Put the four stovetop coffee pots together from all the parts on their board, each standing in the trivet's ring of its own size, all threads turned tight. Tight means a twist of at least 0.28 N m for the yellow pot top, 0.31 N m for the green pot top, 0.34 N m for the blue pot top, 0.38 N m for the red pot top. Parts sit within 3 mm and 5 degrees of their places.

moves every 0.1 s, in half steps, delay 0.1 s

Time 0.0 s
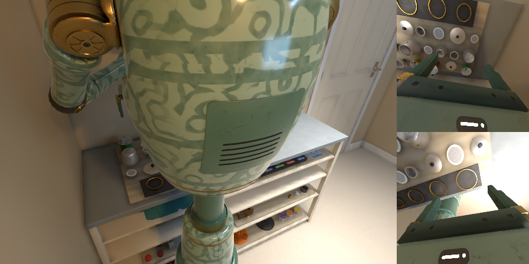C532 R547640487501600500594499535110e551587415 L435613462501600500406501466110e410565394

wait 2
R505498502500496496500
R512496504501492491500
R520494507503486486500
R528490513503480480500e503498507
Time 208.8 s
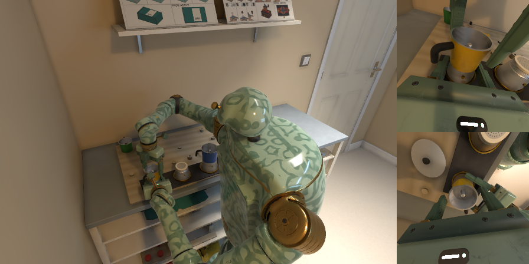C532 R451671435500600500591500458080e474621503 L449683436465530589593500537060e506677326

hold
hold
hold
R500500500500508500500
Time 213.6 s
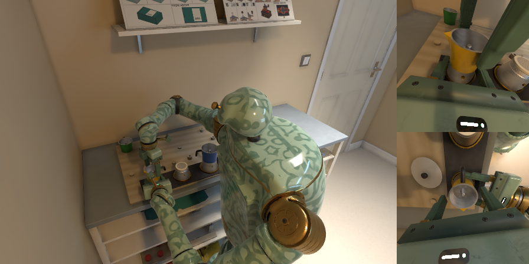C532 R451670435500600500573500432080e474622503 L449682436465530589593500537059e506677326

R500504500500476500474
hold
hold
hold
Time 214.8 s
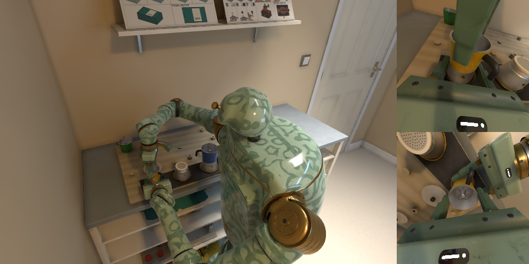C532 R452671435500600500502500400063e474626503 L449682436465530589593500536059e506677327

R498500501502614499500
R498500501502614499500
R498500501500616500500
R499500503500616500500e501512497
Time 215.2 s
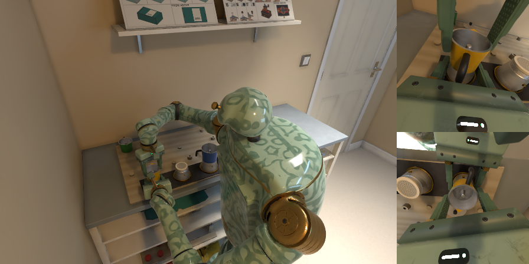C532 R451671435500600500419500441063e474630502 L449682436465530589593500536059e506677327

R499500503500616500500
R499500503502614499500
R499500503502610499500
R501500502500586500500
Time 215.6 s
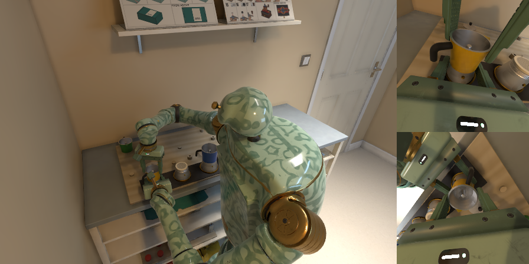C532 R451671435500600500403500523063e474633501 L449682436465529589593501536059e506676327

R501500502500562500500
R501500502500554500500
R499500503500550500500
R499500503500534500500
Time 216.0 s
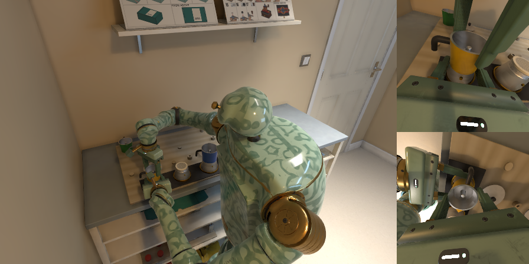C532 R451671435500600500423500564063e474636501 L449681437466529590594500535059e505676326

hold
hold
R501500502502504499517 L498514494497496497525
hold
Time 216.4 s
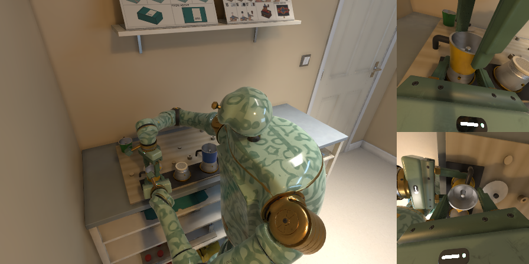C532 R451671435500600500429500570066e474637500 L449681437466528590594501535057e505676326

hold
L502498499497498499500
R502496499 L503496497
R500486500 L509492479
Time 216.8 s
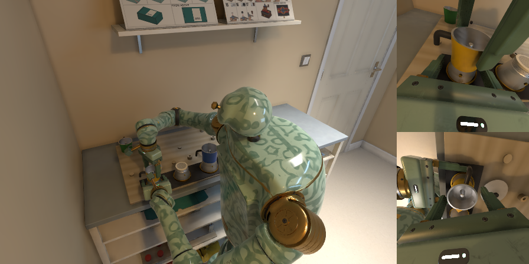C532 R451671435500600500430500571080e473637500 L449683436465531589593500537082e506676326

R500476500 L517486455
R502472499 L525478437
R502472499 L527476432e513496429
R502482499 L517482455
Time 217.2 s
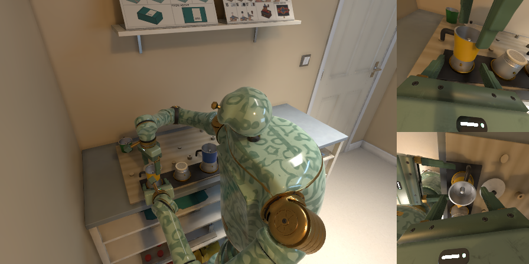C532 R451667435500600500430500571080e473635500 L453680425465531588593500537082e508677318

L507492485
hold
hold
R489488515498480501500 L507488480
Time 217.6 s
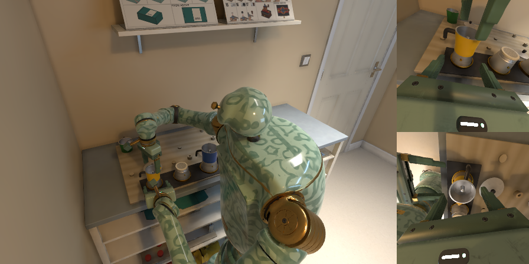C532 R451665435500600500430500571080e472634500 L455678422465531588593500537082e509676312

R476476533498460501500 L511476457
R467478547500442500500 L516468436
R462490553501430502500 L519462420501498497500
R462496553501426502500 L519458409
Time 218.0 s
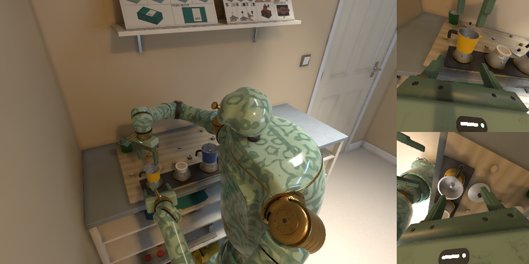C532 R445662443500600500410500544080e475629504 L458673411464531588593500537082e511675304

R465498550500424500503 L520458407500500500500
R467498547500424500500 L518458407
R468500544501424502500 L517458406500498500500
R471502541501424502500 L519456405
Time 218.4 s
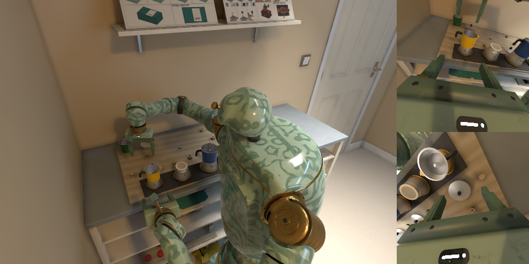C532 R437661453500600500401500489083e480625508 L462664391464531588592500538082e518668286

R473502540501424502503 L519458405
R472502539501424502500 L517460406
R472504539501424502500 L517458404502498499500
R472504539500424500500 L517458404
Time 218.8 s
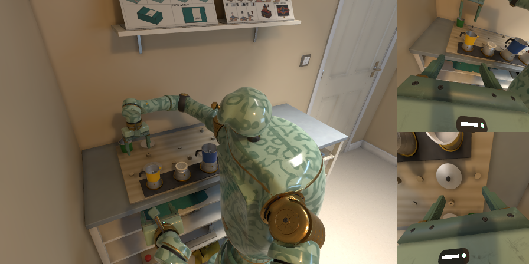C532 R431662462500600500423500437086e482622510 L466655370463531587592500539082e530659270

R474504538500422500500 L517460404
R473504536501422502500 L517460404501498502500
R473506536501424502503 L517460406
R473506536501424502500 L517460406
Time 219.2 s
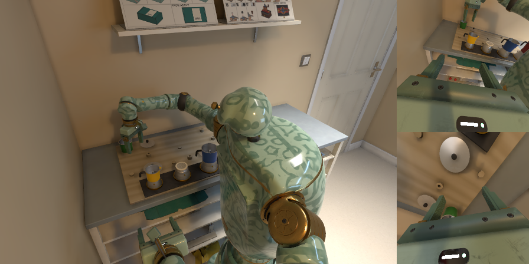C532 R424663470500600500470500405086e483621511 L471646349461531587591501541082e546648260

R474506538501424502500 L514462409
R474506538500424500500 L514468424
R472506539500424500500 L510474443502498499500
R472508539501424502500 L505484468
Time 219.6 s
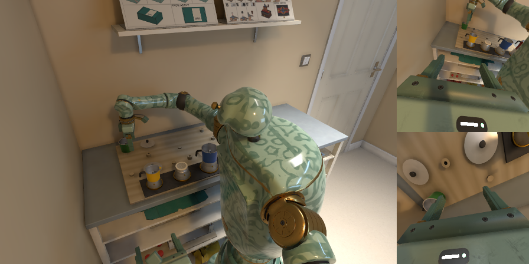C532 R418665478501600500527500404089e482620511 L475639332461531587591501541082e560638256

R472508539499424503500 L502494489500500500500
R471510541500424500500
R469510542501424502500
R467512543501424502500
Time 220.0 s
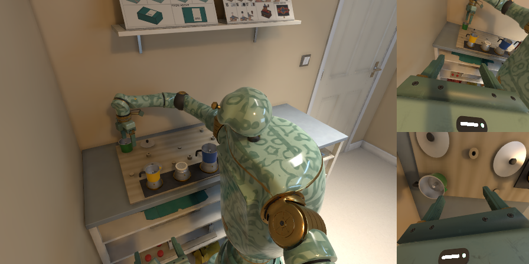C532 R413667486501600500570499428089e480619509 L475638329460531586591500542082e563636255

R467514547501424502500
R464518550501424502500
R462522553501426502500
R467524547501438502500
